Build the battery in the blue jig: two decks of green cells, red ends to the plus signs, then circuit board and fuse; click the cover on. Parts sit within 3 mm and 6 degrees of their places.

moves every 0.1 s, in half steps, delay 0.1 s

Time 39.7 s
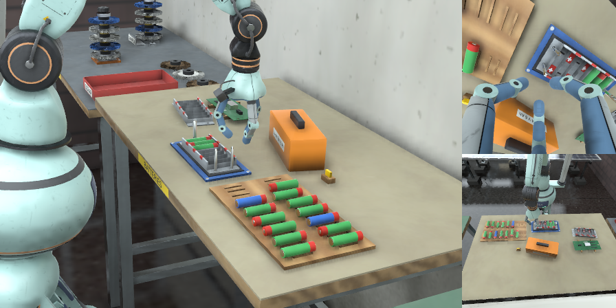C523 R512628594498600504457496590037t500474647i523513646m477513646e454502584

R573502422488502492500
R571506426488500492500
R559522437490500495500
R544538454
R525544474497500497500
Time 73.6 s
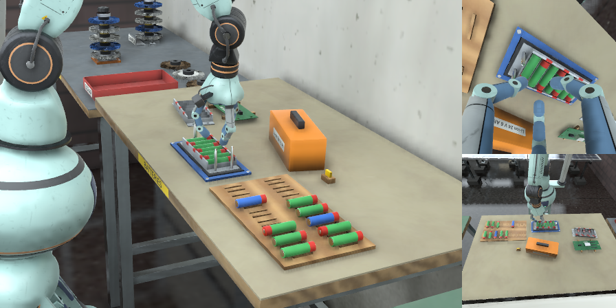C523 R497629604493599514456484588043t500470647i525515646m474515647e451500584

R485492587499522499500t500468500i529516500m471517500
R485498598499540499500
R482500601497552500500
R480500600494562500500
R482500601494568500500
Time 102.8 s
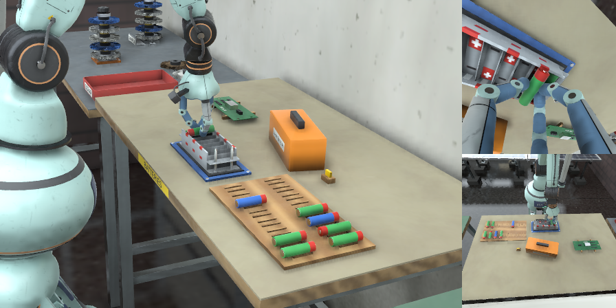C523 R485636626498599516458485589010t500476647i505505646m494505646e448500594

Rt500499500i516508501m485508501
R501502499t500498500i518508501m483508502
Ri517507501m485507502
Ri514506501
Rm493503501
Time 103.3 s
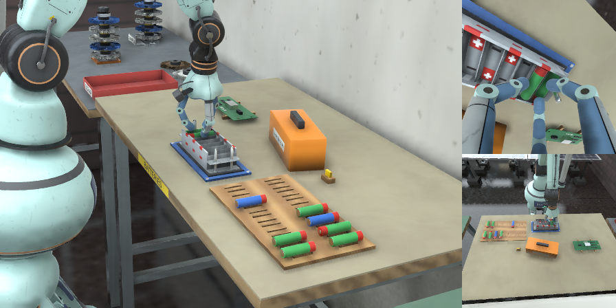C523 R486636626494599515458484589032t500474647i520512646m480512646e449501595

Ri507503501
R499500501i504502501
R499486501i502502501
R501472499i500501501
R512464484i495498500m502499500
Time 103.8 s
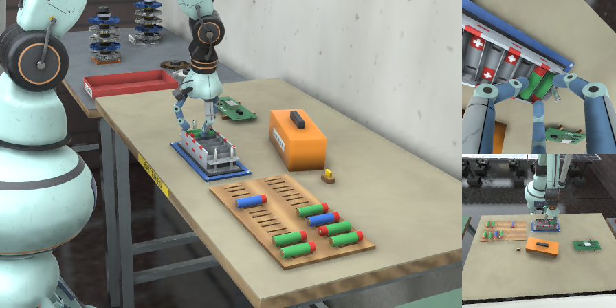C523 R486635626494599515458484589043t500474647i529516647m474514647e448501594

R525464466i494497500m503499500
R541478444
R554494426m502499500
R560500420497500500500
R561500419493500498500
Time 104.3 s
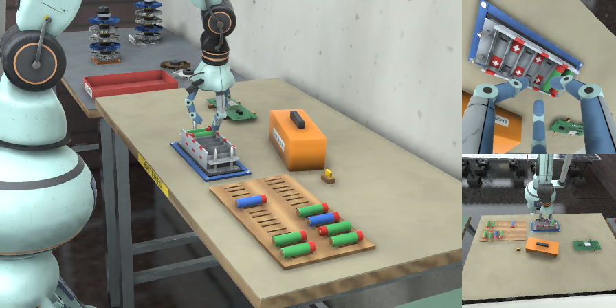C523 R494628615494599515458484589038t500474647i523513647m476513647e447498588

R559500419492500497500
R559502419492500497500
R560502418490500495500
R560502420490500495500
R561500419490500495500
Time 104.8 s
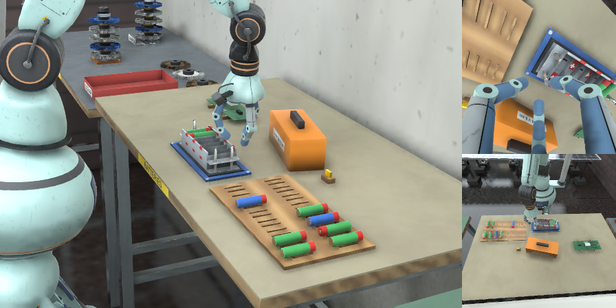C523 R510628592496600509458490590037t500474647i523513647m477513647e455502581

R561500419489502494500
R559500419489500494500
R557500420490500495500
R559502419490500495500
R560502420490500495500
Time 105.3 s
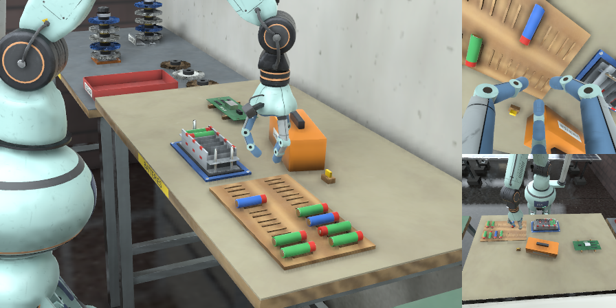C523 R527628570500600500458500591037t500474647i523513647m477513647e464507574

R560500420493500495500
R557504423493500495500
R547522435
R534538455
R518542475
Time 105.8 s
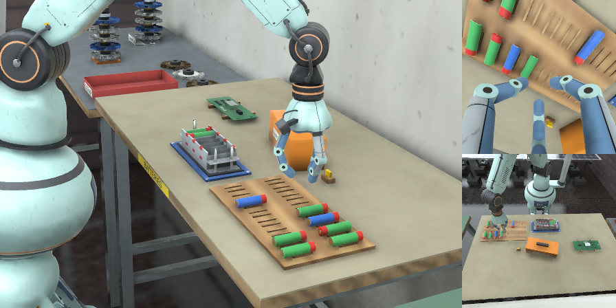C523 R542630549503600495458506590037t500474647i523513647m477513647e473516566

R506536492
R500520500
R499506501
hold
hold
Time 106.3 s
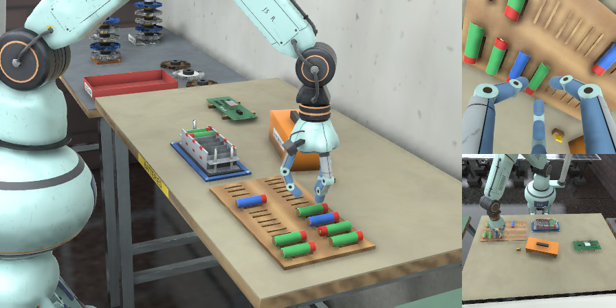C523 R544637545503600494458506590037t500474647i523513647m477513647e477521564

R500516503
R500530506499500501500
R500536503
R500534500t500506500i495498500m505497500
R500522497
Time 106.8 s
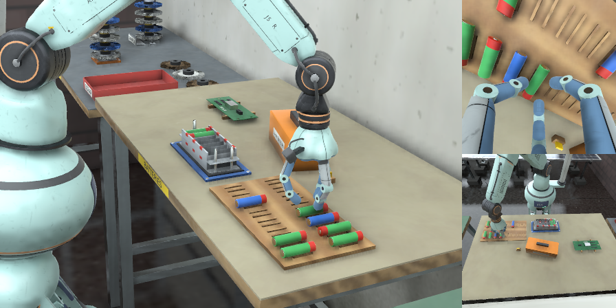C523 R544642546502600494458507590037t500474647i523513647m477513647e479523564

R500510500t500506500i495497500m505497500
Rt500500499i495497500m505497500
R498500504t500500499i495497500m505497500
R498500504i495497500m505497500
R497500503i495497500m505497500
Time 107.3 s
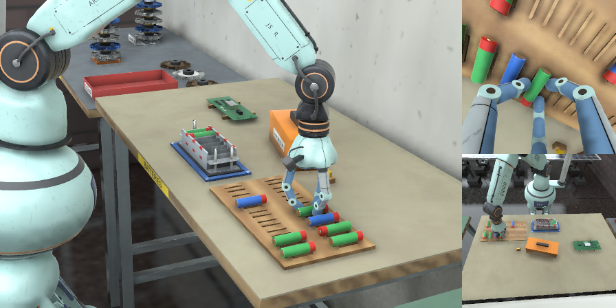C523 R544645546503600494458507590025t500476647i516510647m484509647e481525564

Ri495497500m506497500
Ri495497499m506497499
Rt500502499i495497499m506497499
Ri495497499m506496499
Rm505496499
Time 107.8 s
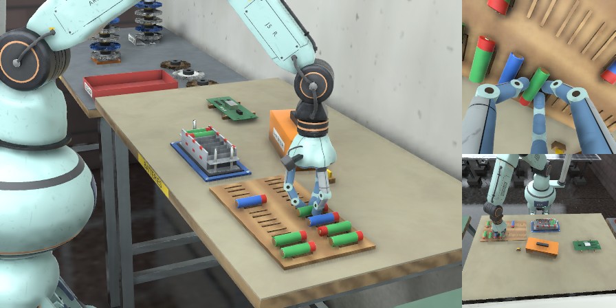C523 R544645546503600494458507590017t500475647i510506647m490506647e481525564

Rt500502499i495497499m505496499
Ri495496500
Rt500506498i495496497m507495496
R500500500t500511496i490493493m512492492
R501486499t500514495i487491489m515490489
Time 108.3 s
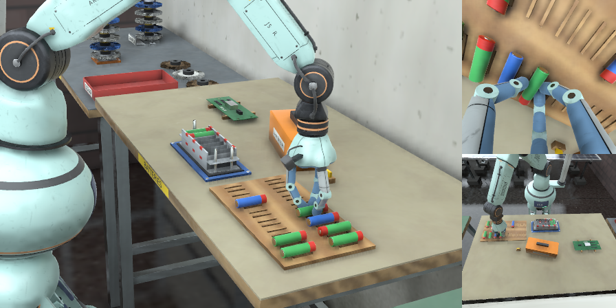C523 R544645546503600494458507590013t500474647i507505648m493505648e480525564

R501468499
R499442501
R495426507i487492492
R483428523m513491491
R469442543
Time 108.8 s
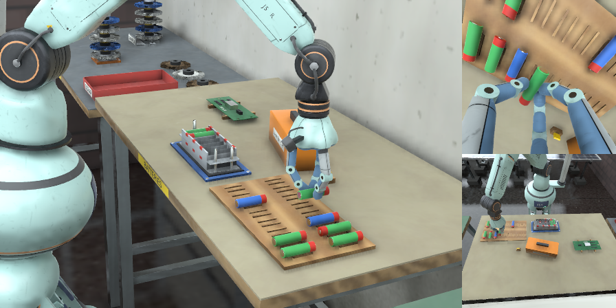C523 R544634547503600494458507590010t500475647i506504646m495504646e476518565

R454466562503500500500
R445488576506500500500
R442498578508500500500
R440500580511500500500
R439500578513500502500
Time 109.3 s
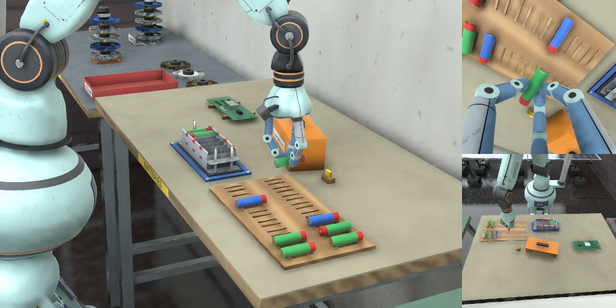C523 R531626564503600497458504591010t500475647i506504646m495504646e464507573

R439498578513500502500
R440498580513500502500
R440500580513502502500
R440500577513502502500
R439500578513500502500
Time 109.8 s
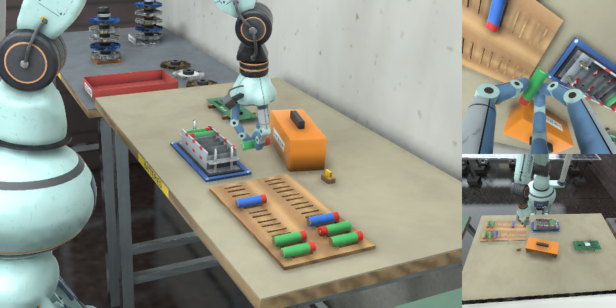C523 R516626584503600507458495591010t500475647i506504646m495504646e454501579

R440498580511500500500
R440498580511500500500
R439500578
R440502577506500500500
R448506570
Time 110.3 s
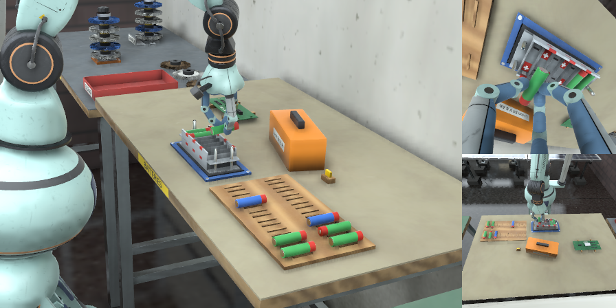C523 R498626608503599517459486590010t500475647i506504646m495504646e445496584

R458510558
R475520534
R488526514
R498518504t500514494m512492492
hold
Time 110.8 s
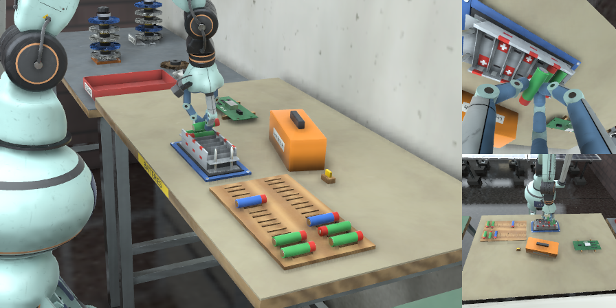C523 R488630620503598518459485590010t500475647i506504646m495504646e443497589

hold
hold
R499512501500500503500
R496522504
R494516503500500503500
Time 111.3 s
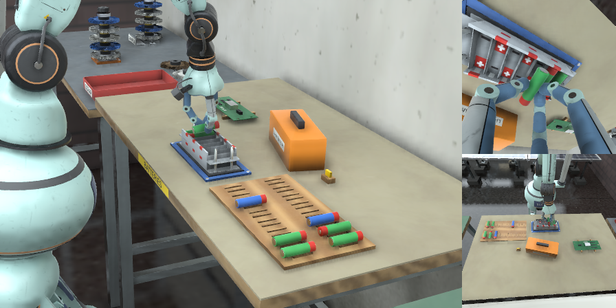C523 R488631621502598518459484590010t500476647i506504646m495505647e445498590

R492508500
R494504497
R499506499
R501508501497500508500
R503506503494498514500t500510496i490493494m510493494
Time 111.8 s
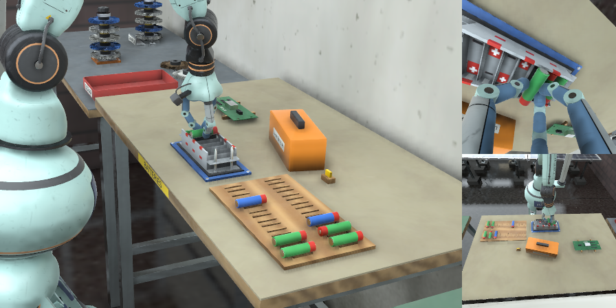C523 R487635621501598518459484590010t500476647i506505646m494505647e447499591

R503506500494498511500t500503499i497498498m503498498
R503504500495498507500t500499500i501501500m499501500
Rt500497500i502502500m497502500
Rt500495500i504502500m495502500
Rt500491500i515508500m481509500
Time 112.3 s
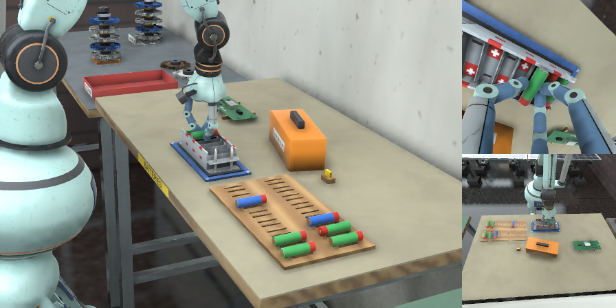C523 R488636621492599514459484590014t500473647i507506646m494506646e451501593

Rt500494500i517509500m479510500
Rt500500499i518509500m479510500
R500498500t500506500i513506500m484507500
R500484500t500507500i509504500m490505500
R503470497i500499500m500500501
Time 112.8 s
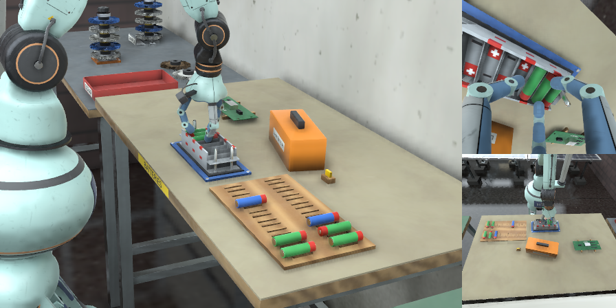C523 R488636621492599514459484590046t500469646i525515646m472516646e451501593

R513464482i496497501m507497501
R527466461i494497501m509496501
R543480441
R554494423
R559500416
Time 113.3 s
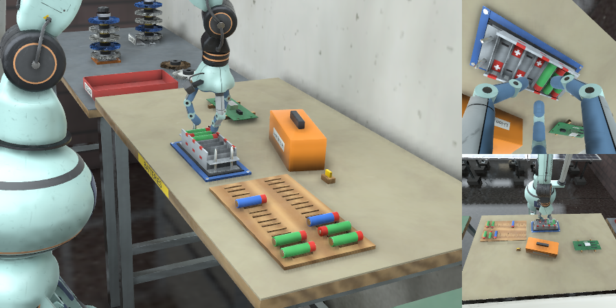C523 R493628613492599514459484590039t500474647i524514647m476514647e448498587

R560500415496500498500
R559502416494500497500
R559502416492500497500
R559502416490500495500
R559500416492500494500
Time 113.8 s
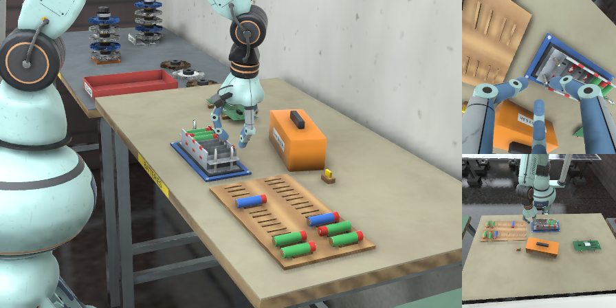C523 R509628590493599511459487590037t500474647i523513647m477513647e456502580

R559500416492500494500
R560500415490500495500
R561500416490500495500
R560502418490500495500
R559502416492500494500
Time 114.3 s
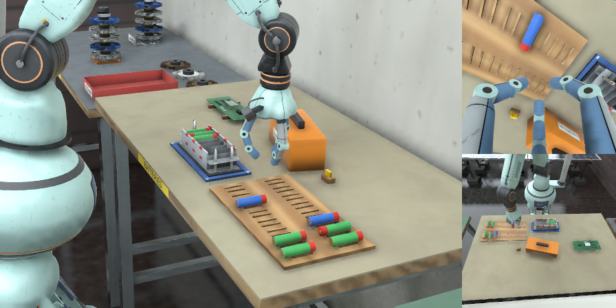C523 R526628567497600504458495591037t500474647i523513647m477513647e464507572

R559500416492500494500
R559500416492500494500
R559502416492500494500
R559502416493500495500
R556504419494500497500
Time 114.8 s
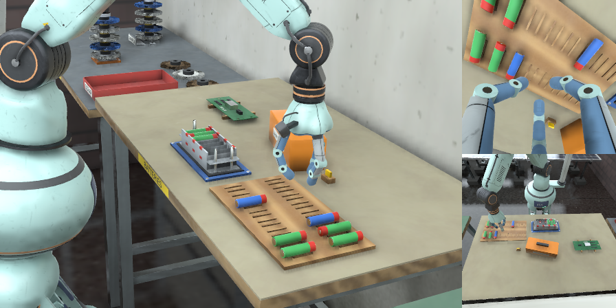C523 R542628543502600497458503591037t500474647i523513647m477513647e473516563

R547520433
R536538451496500498500
R519542474
R506536492499500499500
R500520500
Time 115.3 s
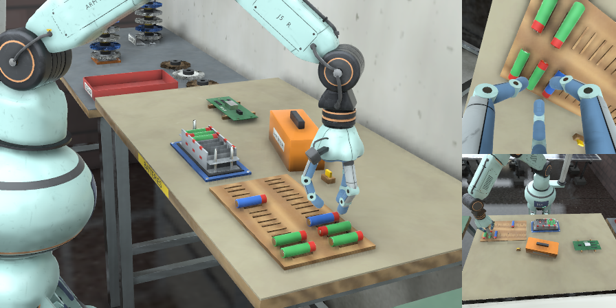C523 R553635527502600494458506591037t500474647i523513647m477513647e481528555

hold
R500500500
R500500500
R500502500t500501500i498499500m501499500
R500516500507500502500t500504499i494496498m505497498
R501530499513498505500t500501500i499499500m501499500
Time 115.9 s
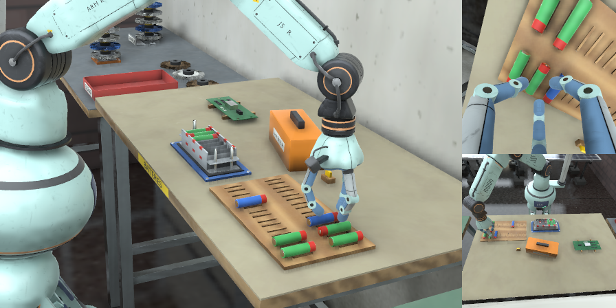C523 R553638527503600494458506591036t500474647i522513647m478513647e482529554

R502536496510498505500t500505499i494497498m506497498
R501534499t500504501i497498501m503498501
R499522501t500504500
R499508501t500504500i497498501m502498501
R499504501t500500499i496497500m504497500
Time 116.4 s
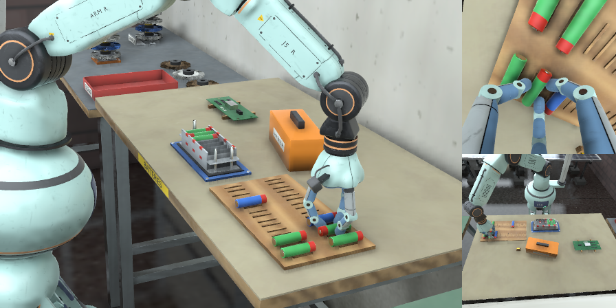C523 R553645527500600500457500590025t500479647i517510647m482510647e485535552

R498504504i495497500m505497500
Ri495496500
R498502504i495496499m500500499
Rt500501500i494496499
Rt500501500i494496499
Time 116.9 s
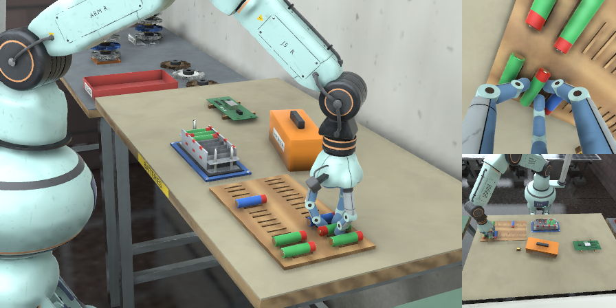C523 R553645528501600500457500590020t500477647i512508648m486508647e485535552

Rt500501500i494496499m499500500
Ri494496499
Rt500502499i497497498
Rt500507497i493494495m505497497
Rt500511496i488492492m511494495
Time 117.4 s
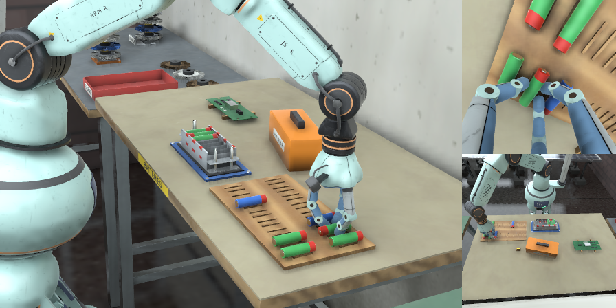C523 R553645528500600500457500590019t500475647i508506648m485509646e485535552

Rt500513495i486490490m513493493
R500496500m509495495
R500484500t500512495i490489492m505496497
R500466500m506496497
R500440503i491489493
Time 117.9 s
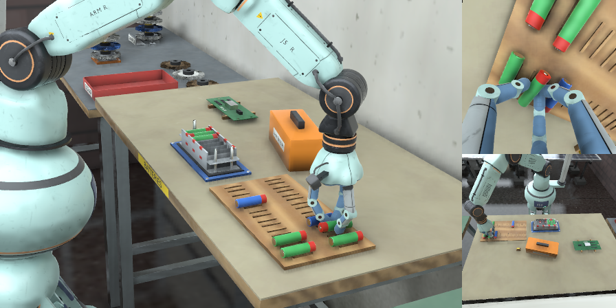C523 R553643528500600500457500590011t500477647i504506645m491506643e485534552

R494422508
R481428526
R467446547
R453470567501500501500
R444488578504500502500
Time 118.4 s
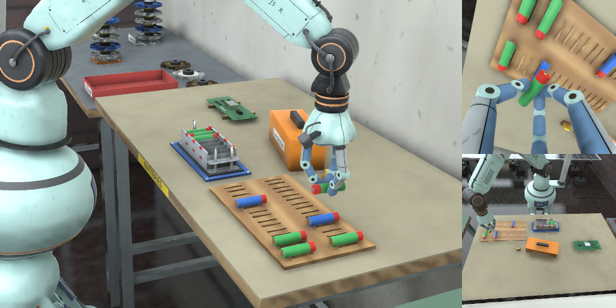C523 R547627535501600500457500590011t500477646i504506646m491506643e477522557

R440498582506500500500i492488493m506495496
R440498582507500499500
R440498582508500500500
R440500582508500500500
R440500582508500500500
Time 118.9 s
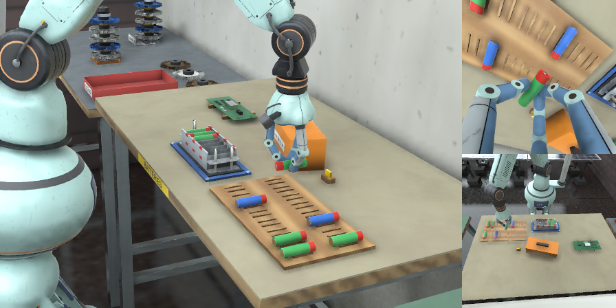C523 R531626558501600506457496590011t500477647i504506646m492506643e466509567

R440498582508500500500
R440498582508500500500
R440500582508500500500i493488493
R440500582508502500500
R440498582508502500500
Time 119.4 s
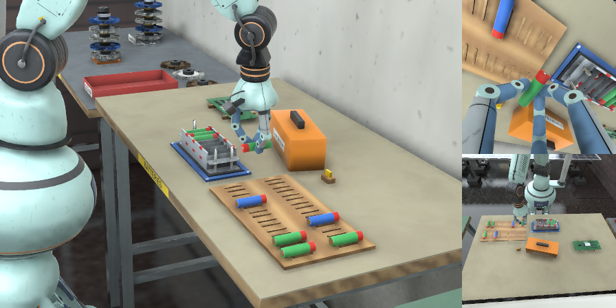C523 R514626581502599513458490590011t500477647i504506646m492505643e456502575

R440498582508500500500
R440500582507498502500
R441500584
R443500583503500500500i494488494
R449504571
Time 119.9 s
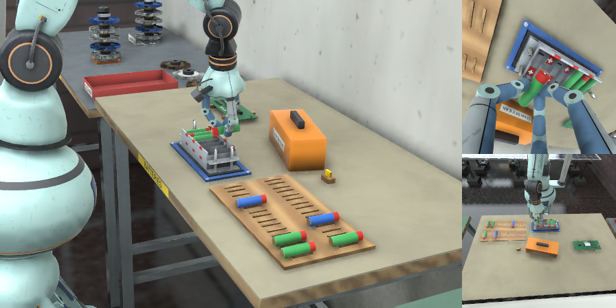C523 R498626604502598517457485589011t500477647i504506646m492505643e446497582

R457510559
R474520537
R488528516
R497520503
hold
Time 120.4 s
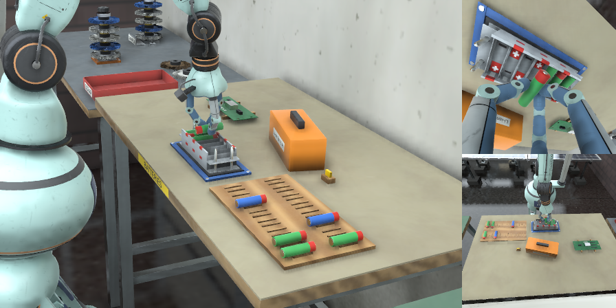C523 R490631615502598518458485589011t500477647i505506646m492505643e444497587

hold
hold
R498512504503496497500i495487494
R497522506505494493500
R494518500
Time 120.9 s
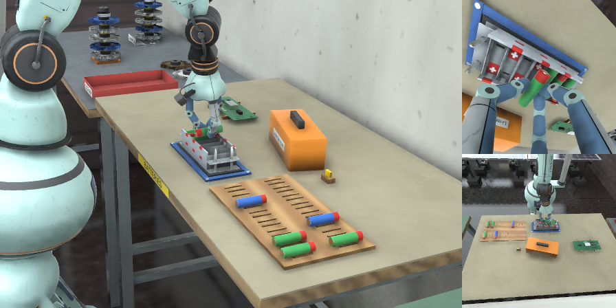C523 R490632616503598519456484589011t500476647i505506646m492505643e446498588

R492510497500498497500
R494506497
R497506500499500501500i489491492m505496497
R500506503497498508500
R503504503495498513500t500509497i492493495m504497498
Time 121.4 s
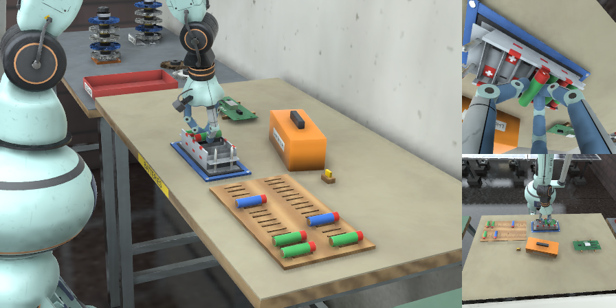C523 R489635616504598519454485588011t500476647i504505646m492505643e447498589

R503502500494498511500t500503499i498497498m502499499
R503502500497498508500t500499500i502500500m499500500
R503502500498500504500t500497500i503501500m497501500
R501500499t500495499i505502500m496502500
Rt500493500i518508501m490505502
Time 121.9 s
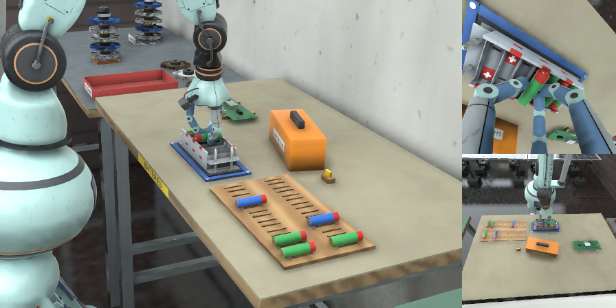C523 R490636616496599516454484588015t500473647i506507645m490506643e450500590

Rt500496500i518508501m490506503
Rt500502500i515506501m491505503
R500498500t500505500i511504501m494503502
R500484500i508503501
R503468494i505502501m498501500
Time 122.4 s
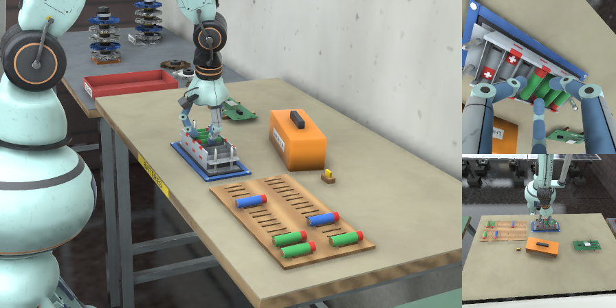C523 R490635616496599516454484588037t500472647i524514646m479512646e450500590

R511462476i499499500
R520468451i497498500
R531482425i496498500
R541494408
R542500404497500500500
